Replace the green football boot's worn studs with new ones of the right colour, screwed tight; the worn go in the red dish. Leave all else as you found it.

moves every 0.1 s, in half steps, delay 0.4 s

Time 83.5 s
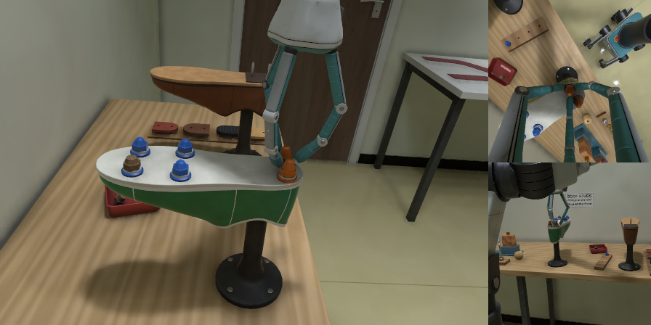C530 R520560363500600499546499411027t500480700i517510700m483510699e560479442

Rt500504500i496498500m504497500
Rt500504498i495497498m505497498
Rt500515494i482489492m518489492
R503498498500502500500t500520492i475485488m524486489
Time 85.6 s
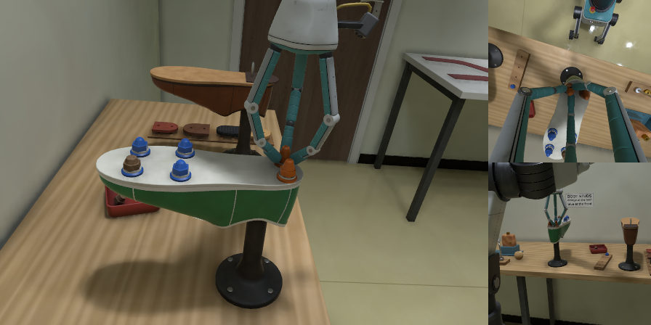C530 R520560363500600499473500404012t500488698i513503699m492509698e560477441

hold
Rt501526489i457492480m524469483
hold
Rt501527489i456493480m523468483
R505496496500500500500t501520492i469488486m522481488
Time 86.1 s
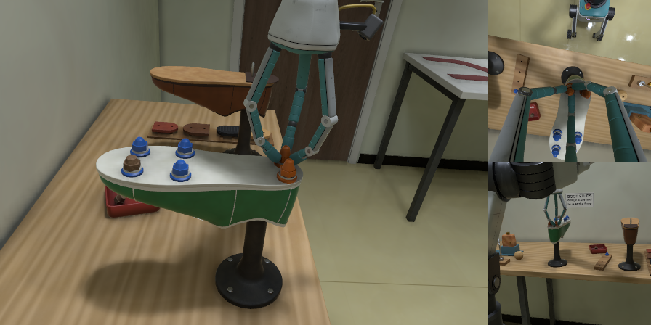C530 R520560363500600500469500405012t500488698i513503699m493509698e560477441

R505496496500492500500t500507498i488498497m506491497
R505496496500484500500t500499500i500501500m499500500
R505496496500484500500t500499500i501501500
R506498498500490500500t500499500i501501500m498501500
Rt500499500i502502500m499501500
Rt500498500i502502500m498501500
R502498499t500498499
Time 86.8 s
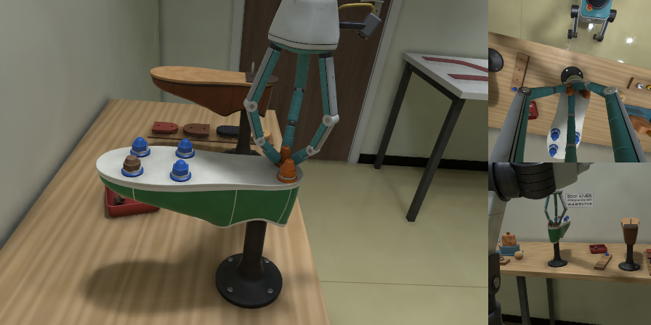C530 R520560362500600500474500403016t500486698i515504699m491510698e560477441

hold
Rt500499500i501502500m497500500
Rt500498501i501503500m496499500
R500498500i501503500m496499500
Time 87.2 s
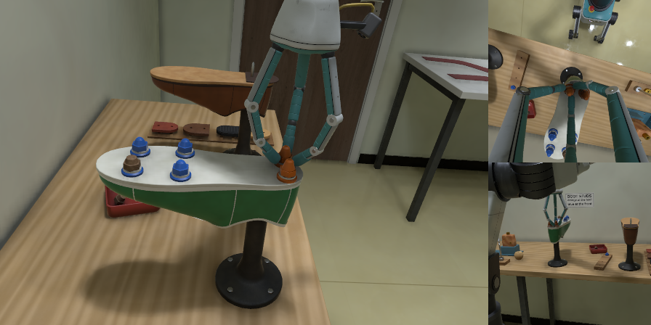C530 R520560362500600500477500403022t500483698i517506699m488511699e560477441

Rt500498501i500502500m497499501
Ri500502500
hold
hold
R492482496
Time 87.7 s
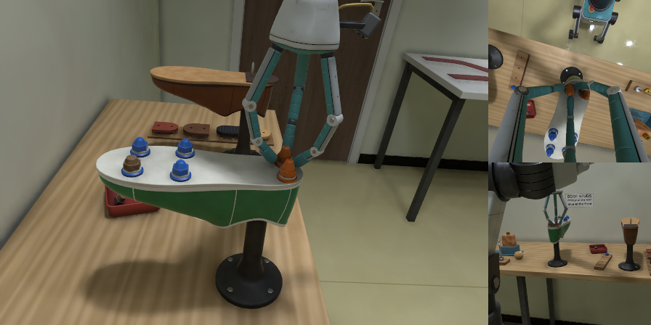C530 R520560363500600500477500403026t500481699i518509699m484510699e560477441

R477466492500502500500i499500500m501499500
R448456483500508500500m500499500
R421456476500512500500
R396462470500516500500m499500500e468486432
R383468469501518502500e464490420
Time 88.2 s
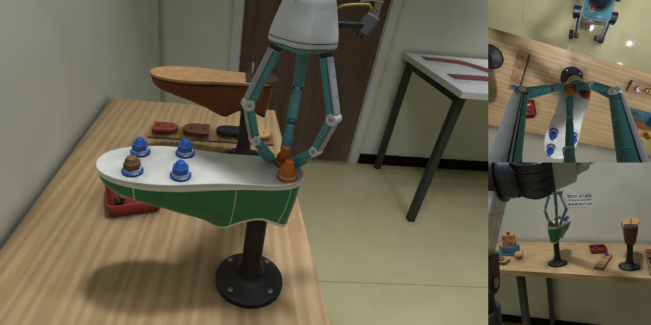C530 R519559363500600500477500403028t500480699i518510699m483510700e560477441

R380474469501520502500
R382478467501520502500
R390484471500518503500
R401486473500514503500
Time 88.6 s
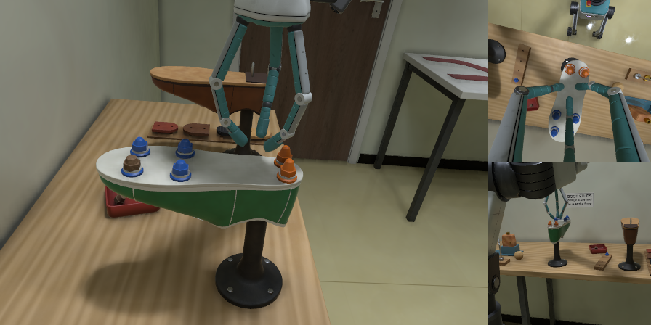C530 R505552359501600499470500405027t500480699i517510699m483509700e555474430

R420488479500512503500
R435490483500510503500
R453494487500508503500
R469496491
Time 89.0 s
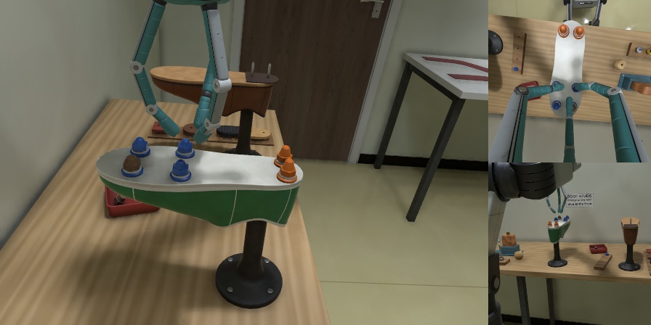C530 R484549354501600500459500409027t500480699i517510699m483510700e548476413

R485496493501502502500
R495498496501502502500
R502498499
hold
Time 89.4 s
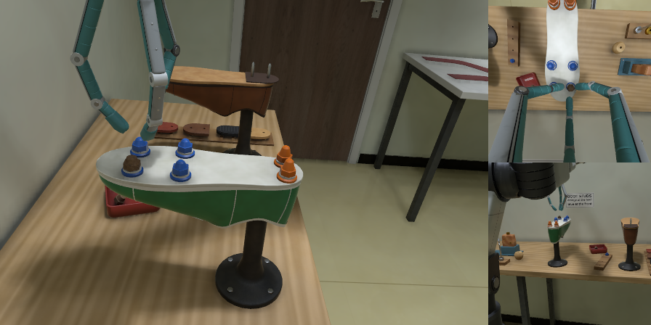C530 R473548351501600499454500411027t500480699i517510699m483510700e545479403

hold
hold
hold
hold
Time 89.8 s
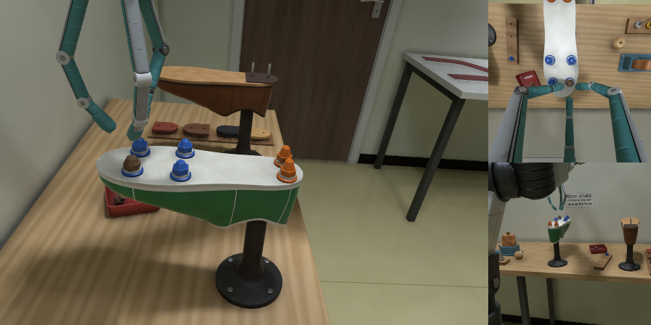C530 R471548351500600500453500412027t500480699i517510699m483510700e545479402

hold
R505496496
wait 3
R505514496
R505530496
R506544495
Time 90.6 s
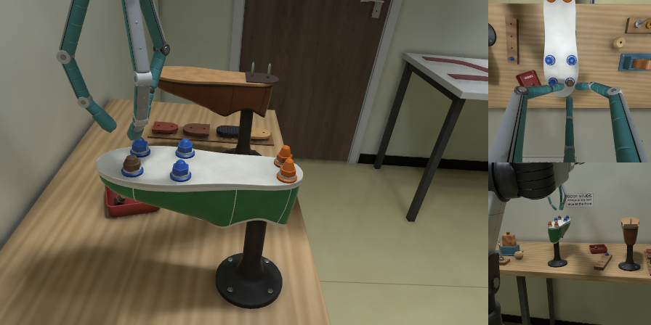C530 R471548351500600500453500412027t500480699i517510699m483510700e545479402

R505544496
R505538496
R506532498
R504524499
R503518500501500502500
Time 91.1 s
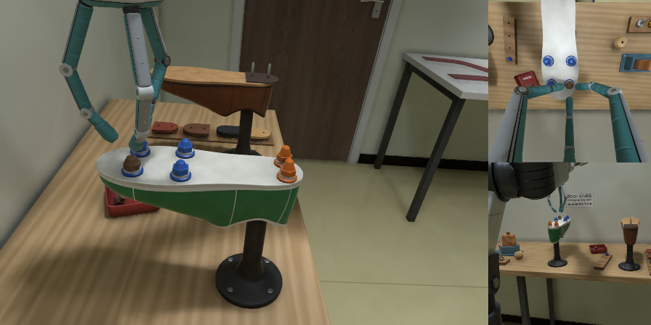C530 R471553350500600500453500412027t500480699i517510699m483510700e545482403

R502510499
hold
hold
Rt500502500i498499500m503499500
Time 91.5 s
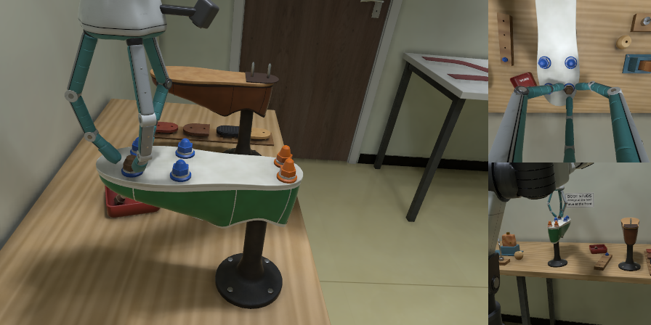C530 R472559350500600500453500412027t500480699i517510699m483510700e544484404

Rt500504500i496498500m505498500
Rt500504500m505498500
Rt500504500i497498500m503498500
Rt500504498i495496498m507496497
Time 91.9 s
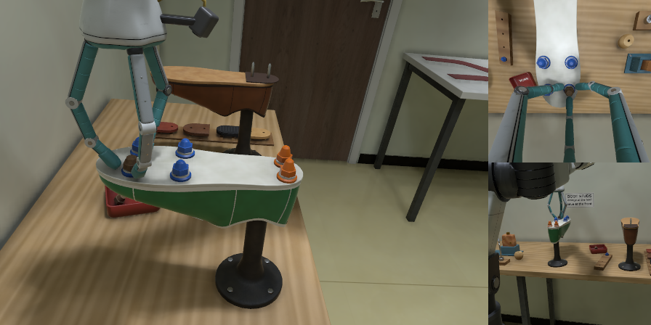C530 R471560350499600500453500412026t500480699i517510699m483509700e544484404

Rt500514495i482489493m519489492
R503496498500496500500t500515495i481489492m521488491
R504496499500484500500t500518494i478487490m525486489
R504496499500468500500t500519493i477487489m526485488
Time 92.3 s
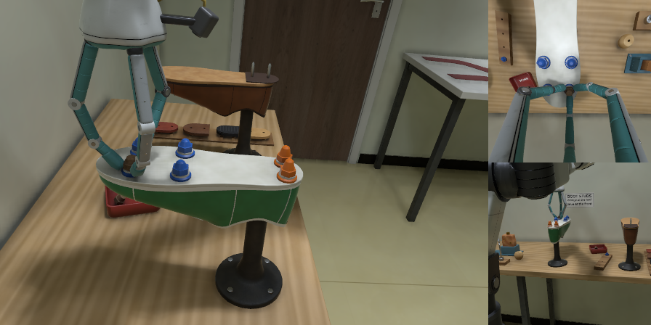C530 R471560350499600500453500412018t500485699i513508699m487508700e544484404

R504496499500456500500t500517493i478487489m525485488
R503496498502452499500t500516494i480487490m524487489
R503496498502452499500t500515494i482486491m525488489
R503496498500452500500t500518493i479483489m530487487
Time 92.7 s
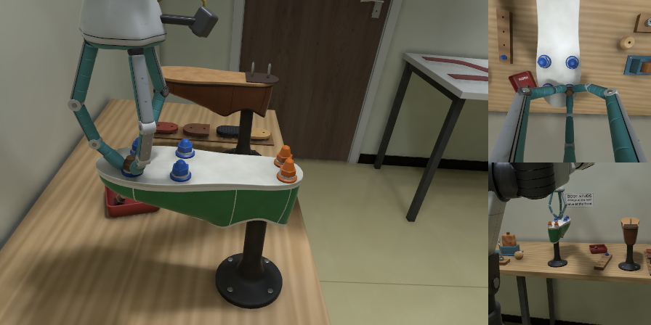C530 R471560350499600500461500408013t500487698i510507698m488506699e544484404

R503496498500450500500t500522491i476480486m535487483
R502496499500450500500t500526489i474477484m540487480
R500496497500450500500i476476484m541488480
R500494497500454500500i477475484m541489481
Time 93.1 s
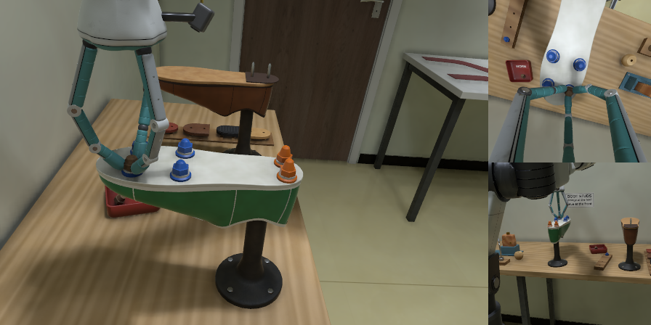C530 R472560350500600500485500401013t500487698i508508698m486504699e544485403

R500494497500468503500t500525490i476474484m541490481
R500496497501482502500
R503496498i472477483m539485480
Rt500525489i465482481m532480482
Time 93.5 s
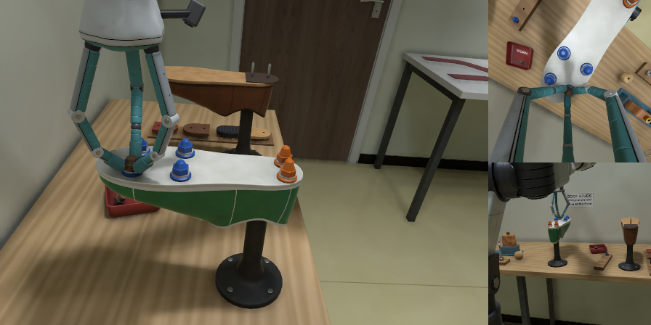C530 R472560350500600500517500401012t500487698i507508697m486503699e544486404

Ri463486482m526478484
R509496499500498500500t500523491i465488484m523479486
R509496499500486500500t500519493i469491487m519480489
R509496499500466500500t500517494i471493489m517481490
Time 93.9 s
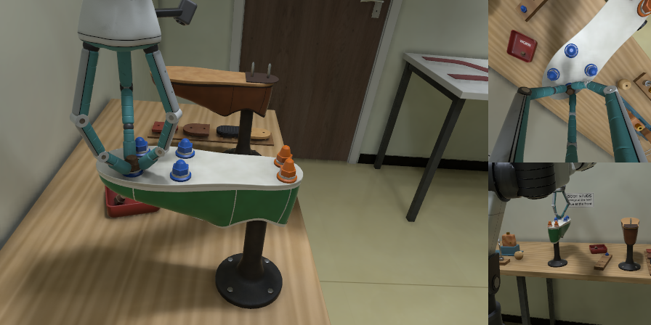C530 R471560350499600500525500403013t500487698i515501698m495510698e544485403

R509496499500428500500t500516495i473494490m516482491
R506496498500394500500t500515495i475493491m516483491
R506496498500372500500t500514495i478491491m518485491
R503496498500364500500i481490492m520489491
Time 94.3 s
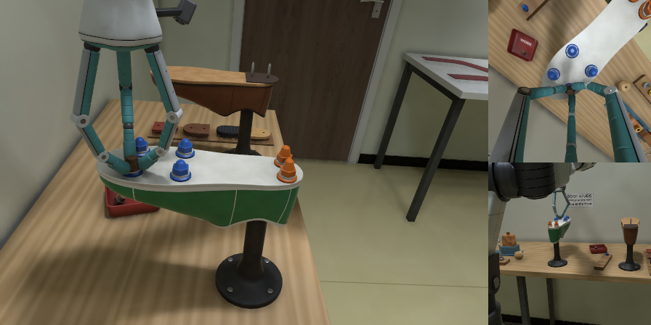C530 R471560350499600500533500405013t500487698i513503698m492508698e544485404

R502496496500362500500t500514495i484489492m522491491
R502496496500360500500t500508498i491492496m515495495e500502493
R504496495500360500500t500510497i488491495m517493494
R505496496501360502500t500512496i485491493m518491492
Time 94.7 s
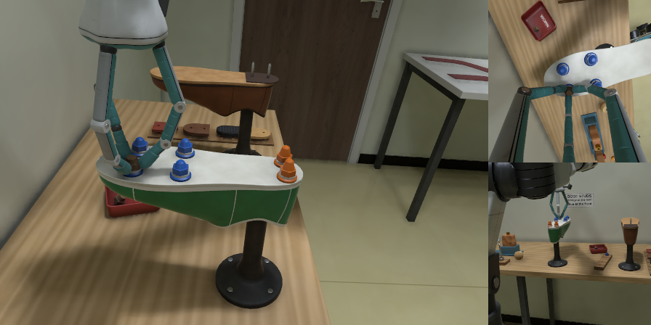C530 R472560351499600500579500439013t500486698i509507698m487504699e544486405

R505496496501360502500t500514495i482490492m519490492
R505496496501360502500m518490492
R505496496500360500500t500513495
R505496496500360500500
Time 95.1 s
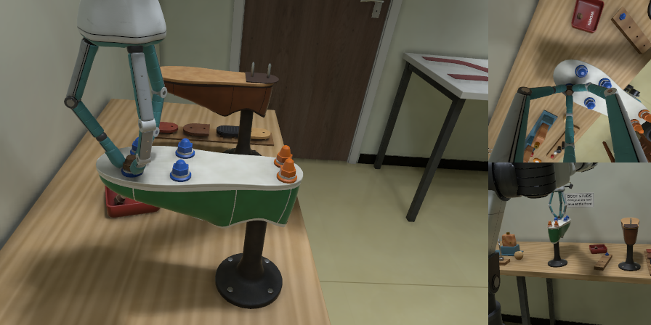C530 R471560350500600499596500527013t500486698i511506698m489506699e544487404

R505496496500360500500
R505496496500360500500
R505496496500362500500
R505496496500362500500
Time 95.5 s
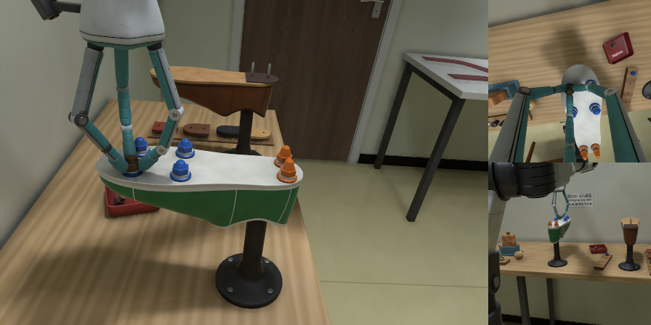C530 R471560350500600500545500589013t500487698i511506698m489507699e544488404

R505496496500360500500
R505496496500360500500
R506496498500360500500t500511497m518488492
R506496498500360500500
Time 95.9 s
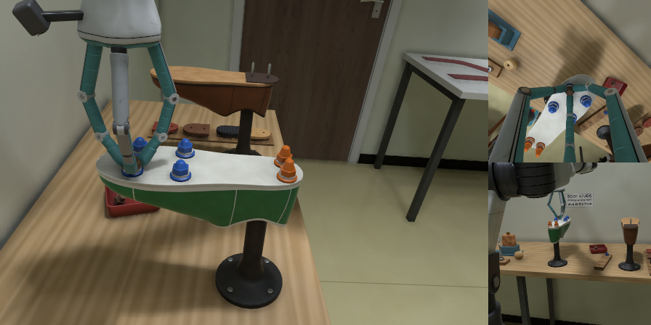C530 R471560350500600500465500593013t500487698i511507698m489507699e543489404

R506496498500360500500
R506496498500368500500t500508497i486491494m514491494
R506496498500402500500t500503499i495497498m505497498
R506496498500444500500t500499500i501500500m500501500
